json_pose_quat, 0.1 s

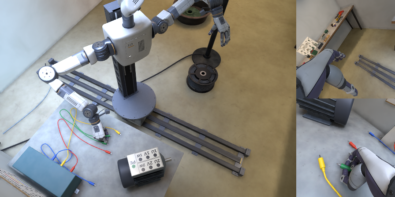R 455 -440 -5, 14 27 -95, 89 -46 0, 1, tips 18 35 105, 19 58 107, 6 44 66, -10 40 59, -21 40 53. L 429 401 387, 0 0 -100, -100 0 0, 96, tips 15 12 123, 21 -106 124, 4 -106 125, -13 -107 122, -28 -104 102. Base. Camera 1029 -493 1289, -44 29 -85, 55 83 -1
{"right": {"position": [0.455, -0.440, -0.005], "rotation": [0.082, -0.844, -0.514, -0.133], "gripper": 0.001, "thumb": [0.018, 0.035, 0.105], "index": [0.019, 0.058, 0.107], "middle": [0.006, 0.044, 0.066], "ring": [-0.010, 0.040, 0.059], "little": [-0.021, 0.040, 0.053]}, "left": {"position": [0.429, 0.401, 0.387], "rotation": [0.000, -0.707, 0.707, 0.000], "gripper": 0.096, "thumb": [0.015, 0.012, 0.123], "index": [0.021, -0.106, 0.124], "middle": [0.004, -0.106, 0.125], "ring": [-0.013, -0.107, 0.122], "little": [-0.028, -0.104, 0.102]}, "base": [0.000, 0.000, 0.000]}

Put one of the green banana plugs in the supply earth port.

{"right": {"position": [0.452, -0.442, 0.005], "rotation": [0.080, -0.850, -0.503, -0.134], "gripper": 0.000, "thumb": [0.019, 0.048, 0.098], "index": [0.021, 0.044, 0.100], "middle": [0.006, 0.044, 0.064], "ring": [-0.010, 0.041, 0.057], "little": [-0.021, 0.040, 0.052]}}
